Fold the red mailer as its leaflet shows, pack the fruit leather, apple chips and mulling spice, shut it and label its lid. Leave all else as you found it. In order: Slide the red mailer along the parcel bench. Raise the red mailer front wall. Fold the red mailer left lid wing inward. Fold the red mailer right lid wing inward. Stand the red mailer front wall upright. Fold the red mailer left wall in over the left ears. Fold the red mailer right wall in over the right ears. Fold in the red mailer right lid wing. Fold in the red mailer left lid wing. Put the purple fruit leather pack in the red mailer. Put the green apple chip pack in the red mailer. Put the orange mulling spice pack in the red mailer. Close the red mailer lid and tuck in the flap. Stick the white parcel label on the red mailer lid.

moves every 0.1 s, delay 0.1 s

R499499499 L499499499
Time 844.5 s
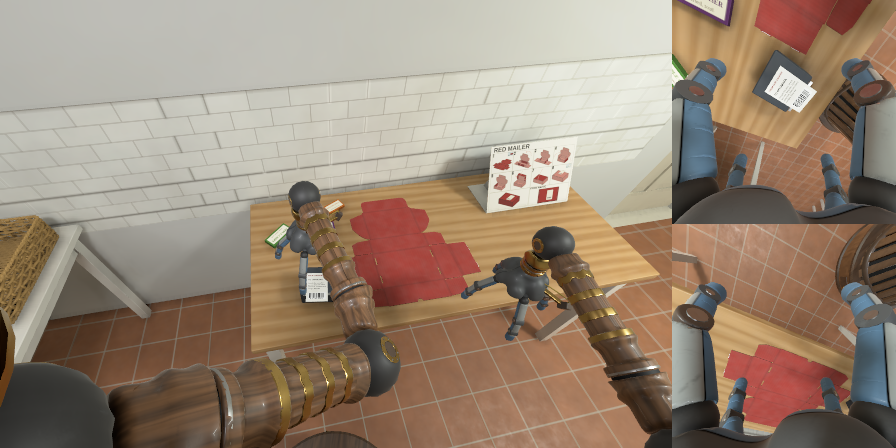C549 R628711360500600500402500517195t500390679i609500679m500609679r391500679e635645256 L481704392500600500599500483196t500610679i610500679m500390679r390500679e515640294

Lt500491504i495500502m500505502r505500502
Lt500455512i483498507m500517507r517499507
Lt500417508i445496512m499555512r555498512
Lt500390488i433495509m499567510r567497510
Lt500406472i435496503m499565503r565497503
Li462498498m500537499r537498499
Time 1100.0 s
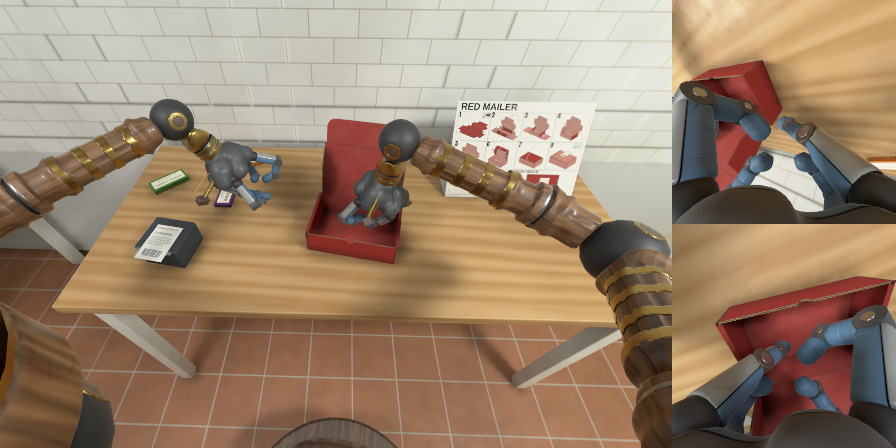C549 R527653389490599511464486592015t500500679i534500632m500534632r466500632e620600323 L454641402549587510419549469015t500500679i534500632m500466632r466500632e353586315

R534481471498498501500 L487496467489488531500e517439532
R543481467498497500500e520496485 L490495471491489527500e522450531
R546485467497497498500e533497474 L494496480494492519500
R549488468497496498500e535493470 L497499490496496511500
R554488467497496496500e536490466 L499499496
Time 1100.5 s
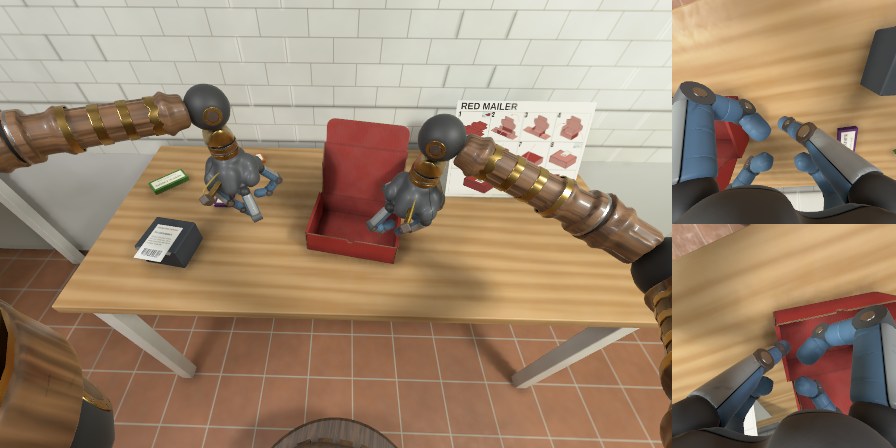C549 R544645374490599508460489591015t500500679i534500632m500534632r466500632e635597312 L446640388504600502415504448015t500500679i534500632m500466632r466500632e358559326

R560491464496496494500e536490463
R563493464497495493500e534489460
R544496475497496495500
R517499490
R502501499499500498500
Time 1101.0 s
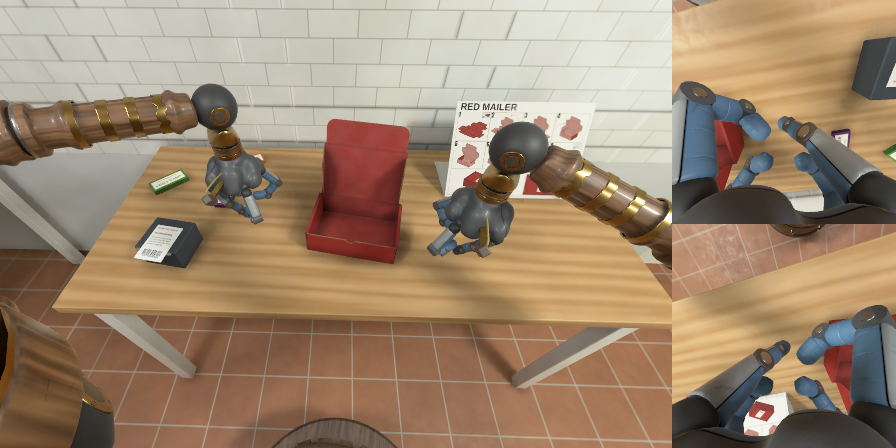C549 R573640357498600504453496588015t500500679i534500632m499534632r466500632e654593291 L445640387500600500415500447015t500500679i534500632m500466632r466500632e360558328

R499500500
R500499499
hold
hold
hold
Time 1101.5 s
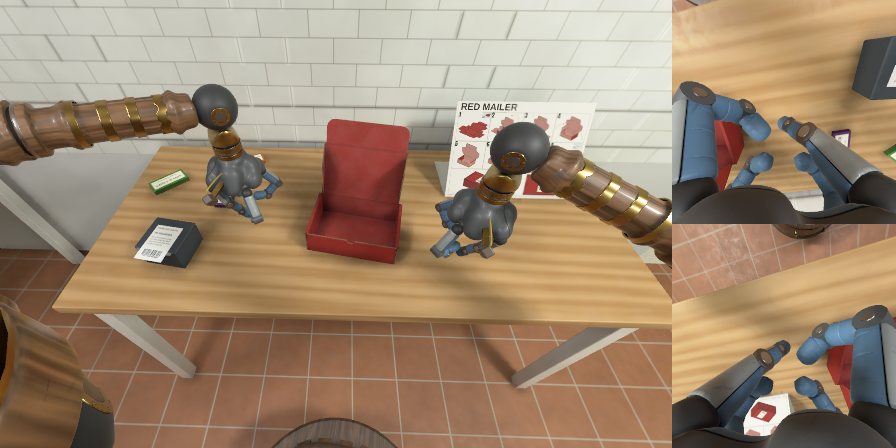C549 R574641357499600503452497588015t500500679i534500632m500534632r466500632e654592291 L445640387500600500415500447015t500500679i534500632m500466632r466500632e360558328

R501500499 L501499498
hold
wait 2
L500499499t500511505i503500510m500497510r497500510
R501499499 Lt500544512i518500533m500482533r481500533
Lt500582509i550500546m500450546r450500547
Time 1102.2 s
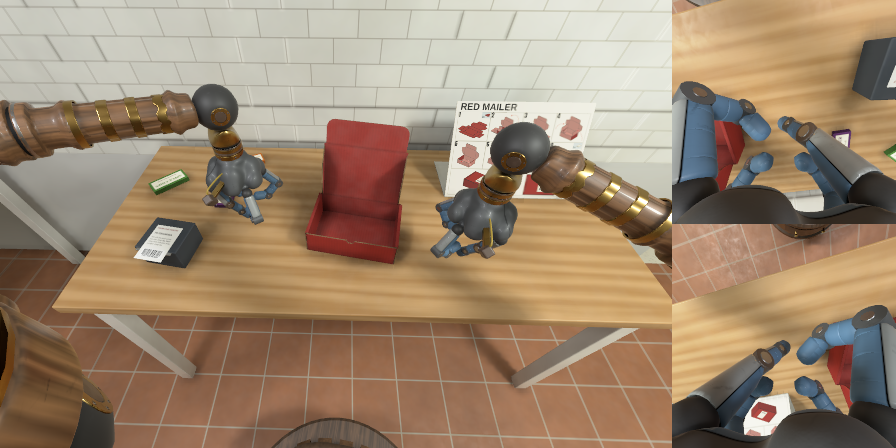C549 R574641357499600503452497588015t500500679i534500632m500534632r466500632e654592291 L445640387500600500415500447017t500502680i535500634m500465634r466500633e360558328

Lt500593496i563500536m500438536r437500536
Lt500564490i557500515m500443515r443500515
hold
Lt500512494i515500498m500485498r485500498
Lt500506497
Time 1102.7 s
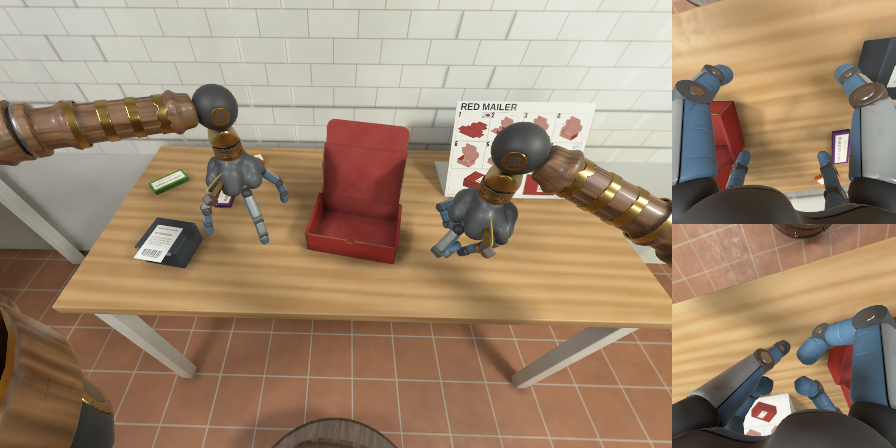C549 R575641357499600503452497588015t500500679i534500632m500534632r466500632e655592291 L445640387500600500415500447188t500603682i604500680m500396680r396500680e360558328

hold
Lt500502500
L499499498
L498499497 B501500498
L497499497 B501501497
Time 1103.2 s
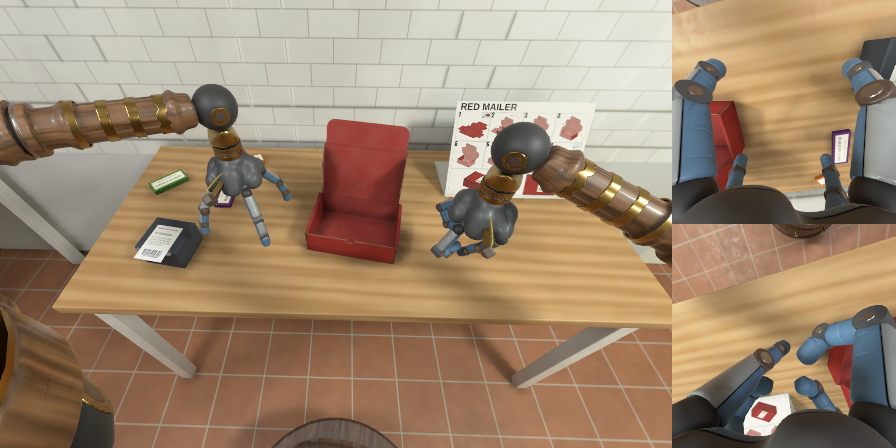C549 R575641357499600503452497588015t500500679i534500632m500534632r466500632e655592291 L445640387500600500415500447196t500610679i610500679m500391679r391500679e360558328

L497499497500499500500 B502501496
L495499495 B502501496
L495499494500499500500 B502501495
L494499494500499500500 B502501494
L493499493500498500500 B503501492
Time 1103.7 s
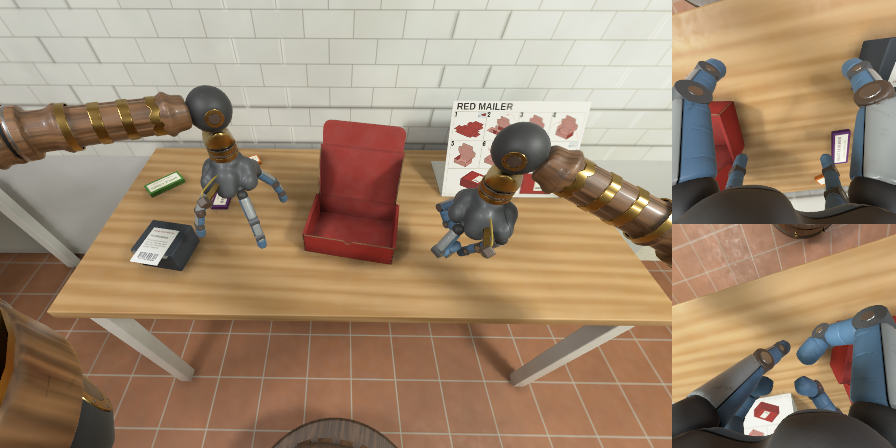C549 R575641357499600503452497588015t500500679i534500632m500534632r466500632e655592291 L443640385500600500416500446196t500610679i610500679m500391679r391500679e358558326

L492499492 B503501492
L492499492500498500500 B503502491
L491499491500498500500 B504502490
L490499490500498500500 B504502489
L489500489500498500500 B504502489
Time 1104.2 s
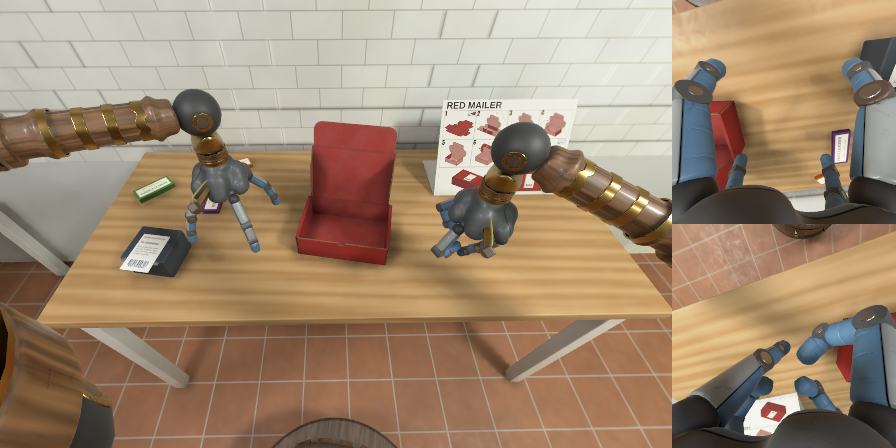C549 R575641357499600503452497588015t500500679i534500632m500534632r466500632e655592291 L438640381500600500418500443196t500610679i610500679m500391679r391500679e354558321

L489499489500497500500 B505502488
L488499488 B505502487
L488499488500498501500 B505502487
L488499487500497501500e493496488 B505503487
L487499486500497500500e492498486 B505503486
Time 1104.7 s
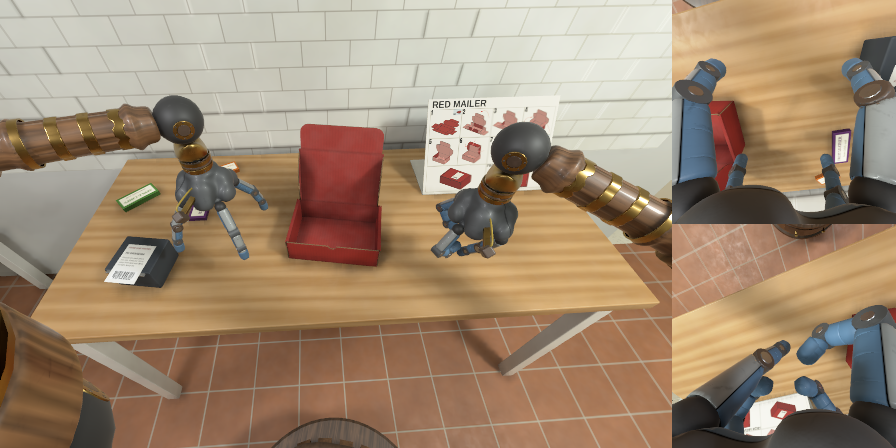C549 R575641357499600503452497588015t500500679i534500632m500534632r466500632e655592291 L432640376500600500420500440196t500610679i610500679m500391679r391500679e349558313

L487499485499497500500e492498486 B506503485
L487499485499497500500 B506503485
L487500485500497500500 B506503485
L487499485500497500500 B506502484
L487499483500497500500 B506502484
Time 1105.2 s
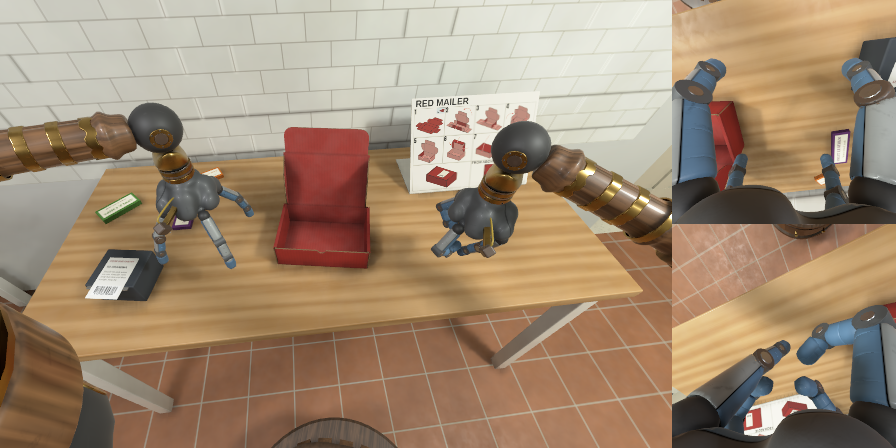C549 R575640357499600503452497588015t500500679i534500632m499534632r466500632e655592291 L424640368500600500424500435196t500610679i610500679m500391679r391500679e343556303

L487499483500497500500 B506503484
L487499483500496500500 B506503484
L487499484500496500500 B506503483
R500500499 L487499484499497500500e495496484 B506503484
L487499483499497500500 B506503484
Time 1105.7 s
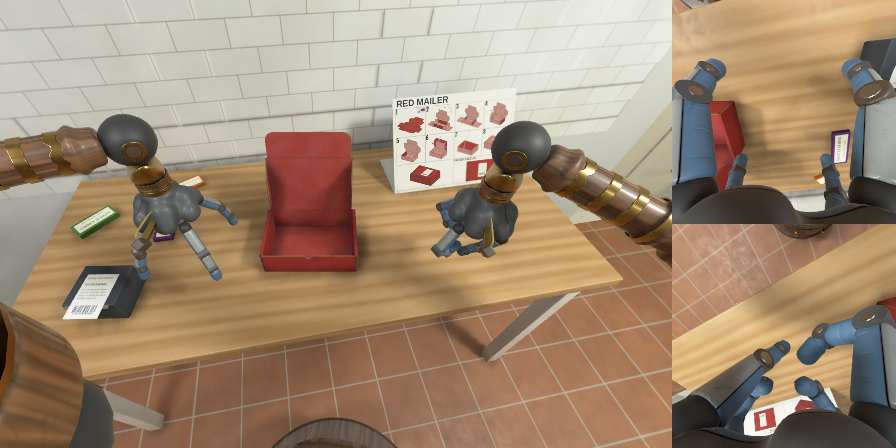C549 R575640357499600503452497588015t500500679i534500632m500534632r466500632e655592292 L417640359500600500429500430196t500610679i610500679m500391679r391500679e338556291

L488499482500497501500 B506503484
L488499482500497501500 B506503484
L489499483500497500500 B506503484
L489499484500497500500 B506503485
L490499484500497500500 B506503485
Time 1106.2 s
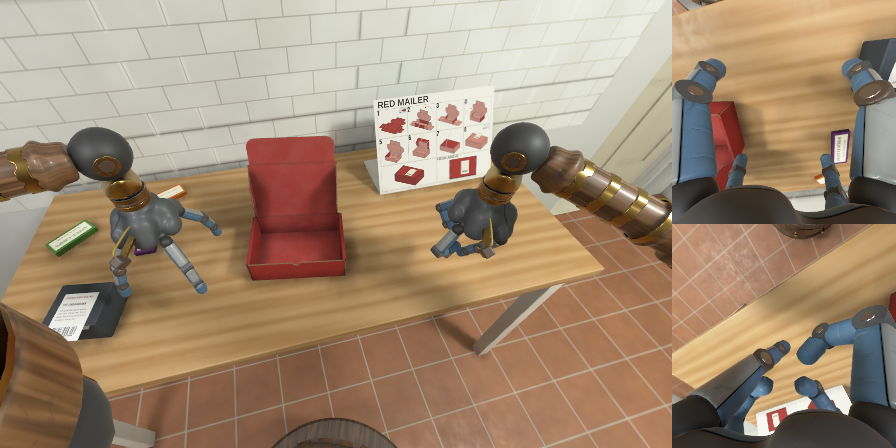C549 R575641357499600503452497588015t500500679i534500632m500534632r466500632e655593292 L410640351500600500433500426196t500610679i610500679m500391679r391500679e335556279

L490499484500497500500 B506502485
L490499484500497500500e498496482 B505502486
L492499484499497500500 B505503487
L492499484499497500500 B505503487
L491499486500498500500 B505502487
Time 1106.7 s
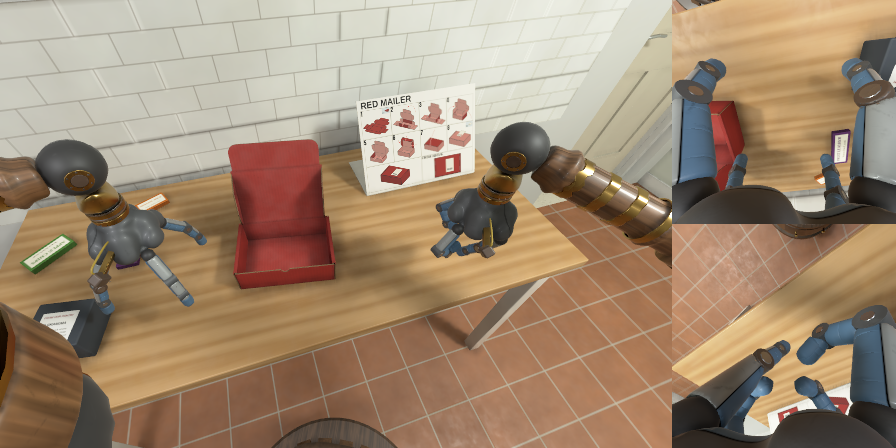C549 R574641357499600503452497588015t500500679i534500632m499534632r466500632e654593292 L404640342500600500437500422196t500610679i610500679m500391679r391500679e333554267

L493499487500498500500 B504502488
L494499487500498500500 B504502489
L494499487500498500500 B504502490
L495499488500498500500 B504502491
L495499490500498501500 B503501491
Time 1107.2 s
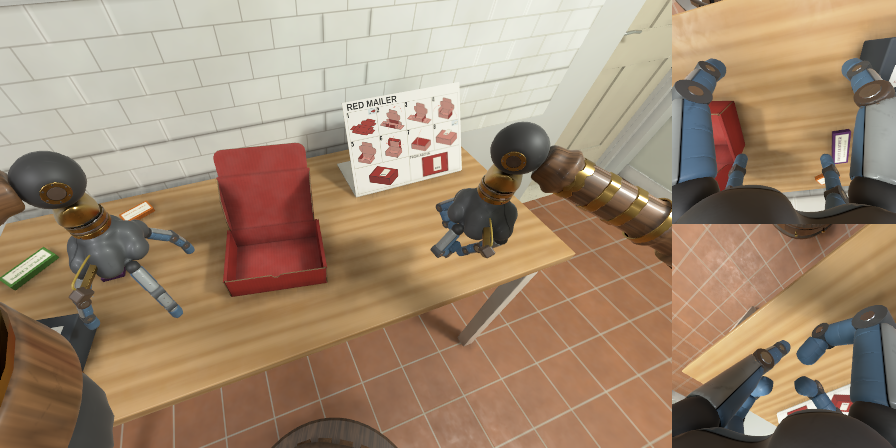C549 R575641357499600503452497588015t500500679i534500632m499534632r466500632e655593291 L400640336500600500440500420196t500610679i610500679m500391679r391500679e332555257

L496499491e500495493 B503501492
L497499491500499500500e502484494 B503501493
L497499492e504472497 B502501494
L497499493500499500500e506465501 B502501495
L498499494500499500500e506466503 B502501496
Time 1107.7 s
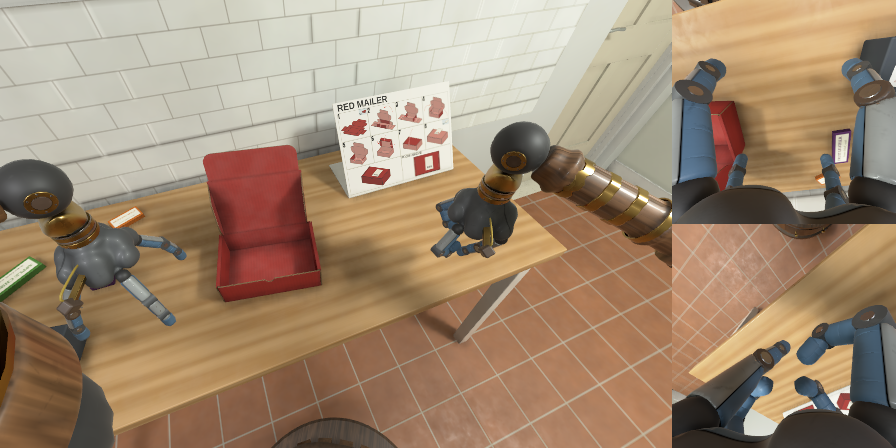C549 R575641357499600503452497588015t500500679i534500632m500534632r466500632e655592292 L397640331500600500443500418196t500610679i610500679m500391679r391500679e333547251

L499499496500499500500e505474503 B501501497
L500499497e504485504 B500501498
L500499497e502492502
hold
hold
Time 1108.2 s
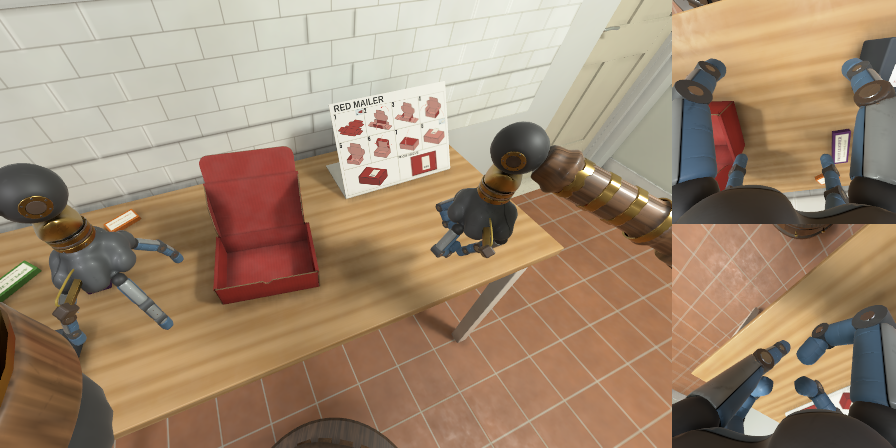C549 R575641357499600503452497588015t500500679i534500632m500534632r466500632e655592292 L396640329500600500444500417196t500610679i610500679m500391679r391500679e336535251

hold
L484504512500512500500t500495500i495500500m500505500r505500500
L467508524500524500500t500490500i489500500m500511500r511500500
L461510528500527500500t500488500i488500500m500513500r513500500e497510507
L463510527501526500500t500490500i488500500m500512500r512500500e498508509
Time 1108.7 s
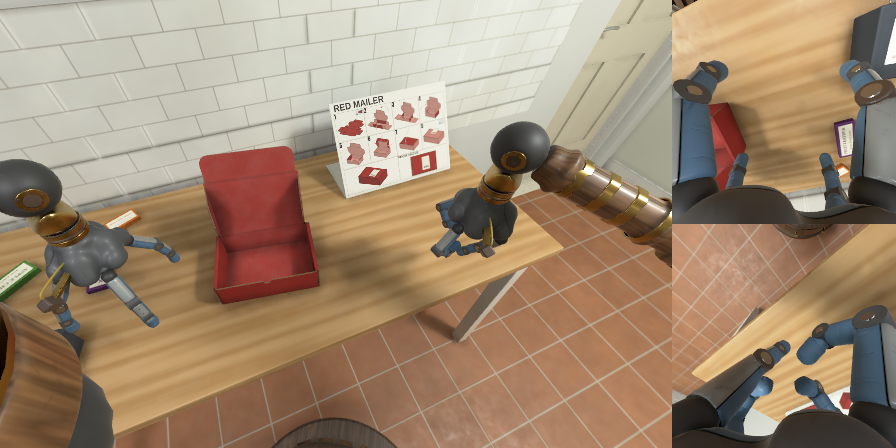C549 R575640357499600503452497588015t500500679i534500632m499534632r466500632e654592292 L389642335500600500430500429189t500605679i604500679m500396679r396500679e335538252

L465509526501525501500t500493500i488500500m500512500r512500500
L467508524501524501500t500495500i488500500m500512500r512500500
L469508522501523501500t500495500i488500500m500512500r512500500
L470508521501521501500t500493500i488500500m500512500r512500500
L472507520500519501500t500492499i488500500m500512500r512500500e499509515
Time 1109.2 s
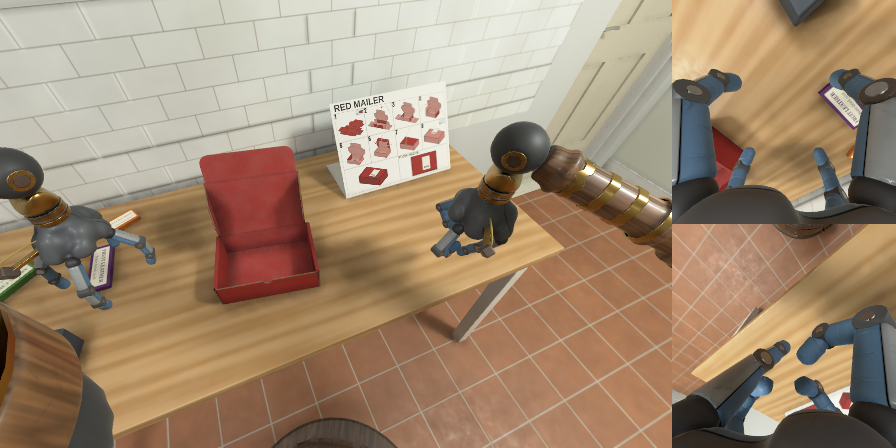C549 R575640357499600503452497588015t500500679i534500632m499534632r466500632e655592292 L370647349501600500405501470158t500592679i586500679m500415679r415500679e334544256

L475507518500518501500t500491499i488500500m500512500r512500500e499509514
L478507517501516501500t500491500i488500500m500512500r512500500e499509512
L480506515501514501500t500490500i495500500m500505500r505500500e500507512
L482506513501513501500t500490500i495500500m500505500r505500500
L483506511501512501500t500490500i496500500
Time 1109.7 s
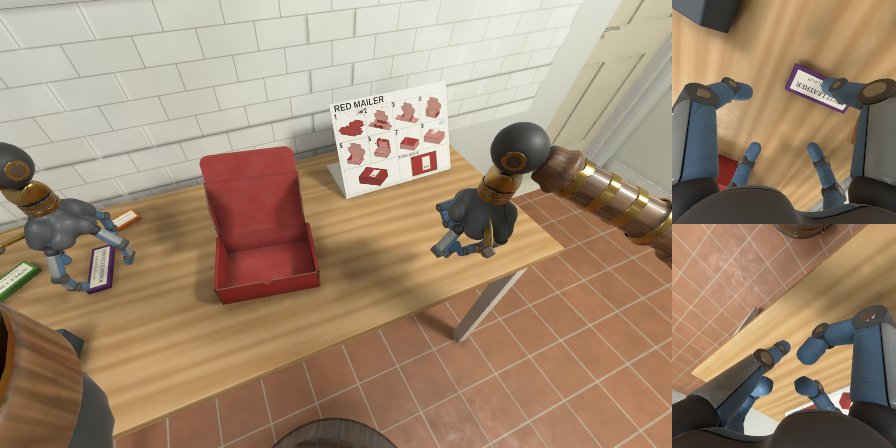C549 R575640357500600503452497588015t500500679i534500632m500534632r466500632e655592292 L356652360500600500400500503128t500579679i569500679m500432679r431500679e334549263

L484505511501512501500t500501500i499500500m500501500r500501500
L485505511500511500500t500493500i487500499m500513499r513500499
L486505510500510500500t500498500i499500500m500501500r501500500
L488505509501509501500t500495500e501504511
L489504508501508501500t500497500
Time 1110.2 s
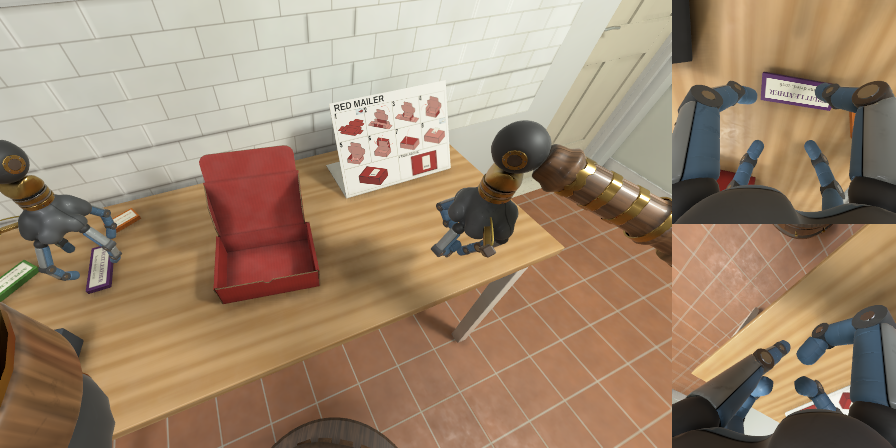C549 R575640357500600503452497588015t500500679i534500632m499534632r466500632e655592292 L347655366501600499403501525110t500569679i561500679m500439678r439500678e333554267

L490503507501508501500
L492503505501507500500
L494503504500505500500
L497501502500503501500
hold
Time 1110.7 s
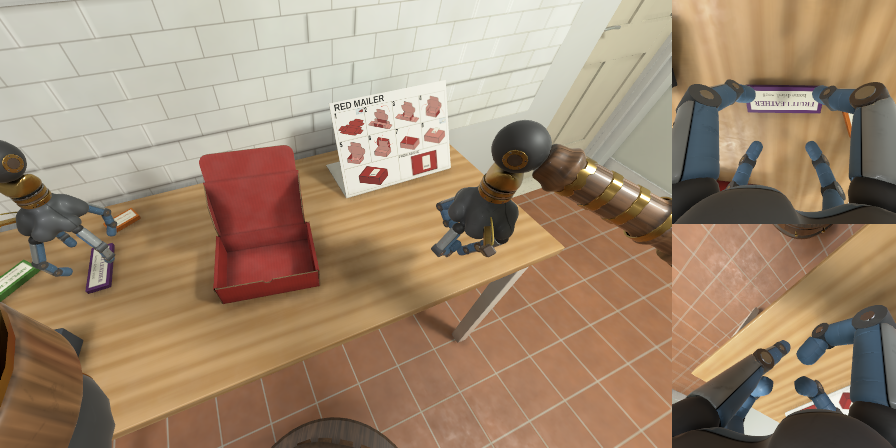C549 R575640357500600503452497588015t500500679i534500632m500534632r466500632e655592292 L342658370501600500408501538112t500566679i566500679m500435679r434500679e334556271

hold
L499505498
L497512498500501500500
L497517499
L498520499501501500500e500513504
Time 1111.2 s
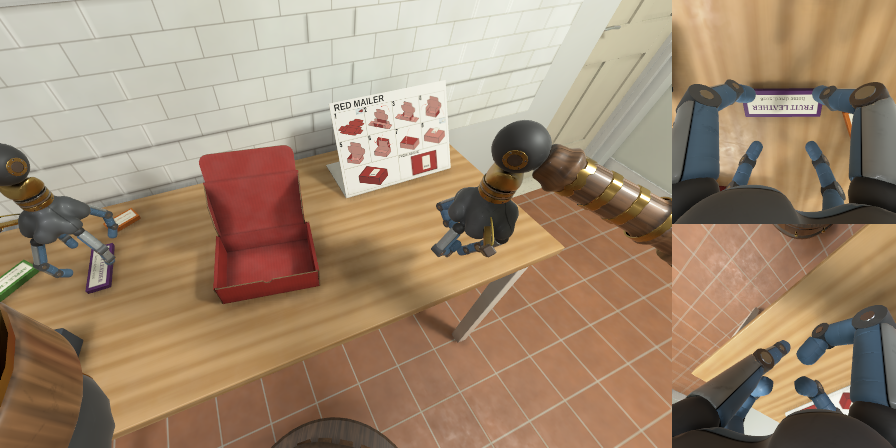C549 R575640357499600503452497588015t500500679i534500632m500534632r466500632e655592292 L341660370500600500408500540112t500566679i566500679m500435679r434500679e333558271

L500524499e500514505
L501525499e501515506
L502519499500500500500e501512505
L501509499
hold
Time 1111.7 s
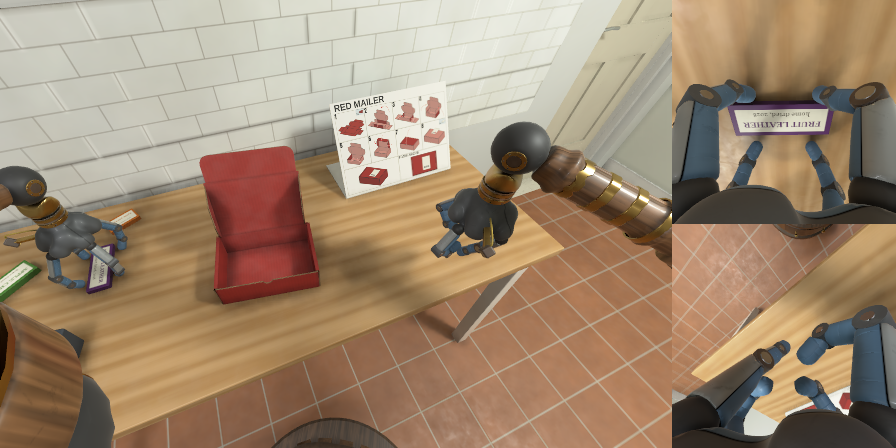C549 R575641357500600503452497588015t500500679i534500632m500534632r466500632e655592292 L340673370500600500409500541112t500566679i566500679m500435679r434500679e334566273

Li500501500
hold
hold
Lt500495500i495501500m500505500r505500500
hold
Lt500495500
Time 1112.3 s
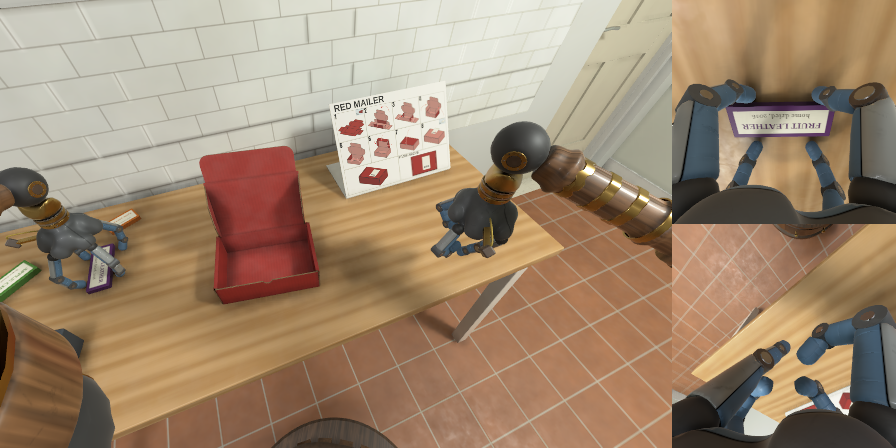C549 R575640357500600503452497588015t500500679i534500632m500534632r466500632e655592292 L340674370500600500409500541108t500564679i565500679m500436679r435500679e334566273

Lt500495500i495500500m500505500r505500500
Lt500495500m500505500r505500500
Lt500495500i495500500m500505500r505500500
Lt500495500i495500500m500505500r505500500
Lt500495500m500505500r505500500
Lt500495500i495500500m500505500r505500500
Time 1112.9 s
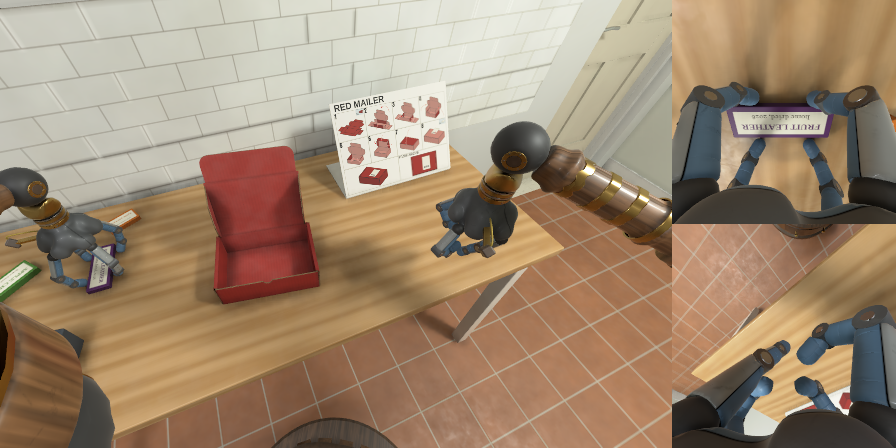C549 R575640357499600503452497588015t500500679i534500632m500534632r466500632e655592292 L340674370500600500409500541094t500556679i559500679m500443679r442500679e334566273

Lt500495500m500505500r505500500
Lt500495500i495500500m500505500r505500500
Lt500495500i495500500m500505500r505500500
Lt500498500m500505500r505500500
Lt500500499i496500500m500505500r499500500
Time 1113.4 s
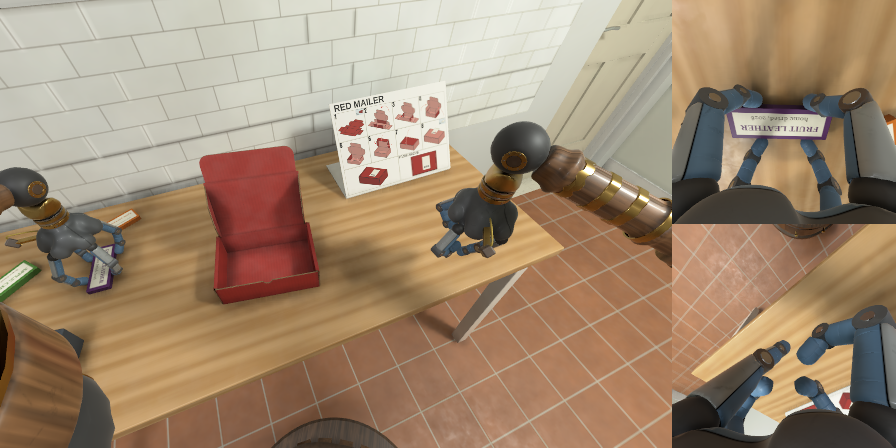C549 R575640357500600503452497588015t500500679i534500632m500534632r466500632e655592292 L340674371500600500409500541081t500550679i554500679m500449679r447500679e334566273

Lt500498500i499500500m500501500r502501500
Lt500494499i495499499m500505499r506500499
Lt500491498i491499498m501509497r512500497
Lt500490497i488499497m501512496r513501496
hold
Lr511503497
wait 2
L501487499
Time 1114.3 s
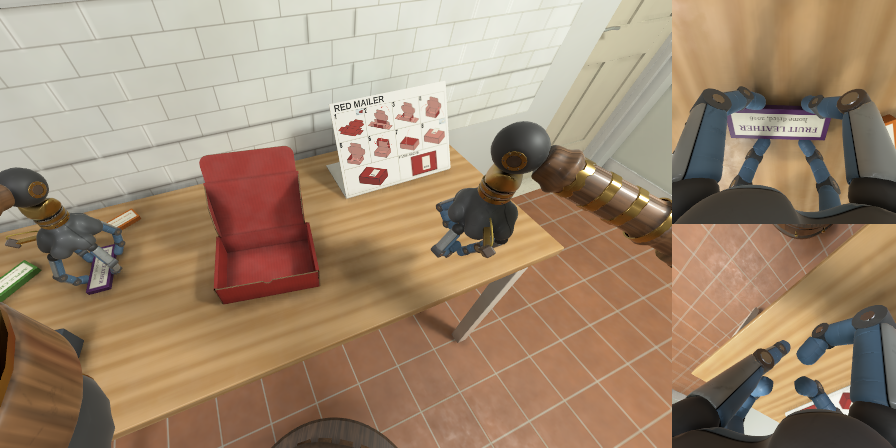C549 R575640357500600503452497588015t500500679i534500632m500534632r466500632e655592292 L340675370500600500409500541074t500547679i550501678m499453678r451498678e334566273

L503472498
L511455496i492497498m503509498r511505498e500472496
L521448492
L532461489500497500500
L541481486500493500500e501485498
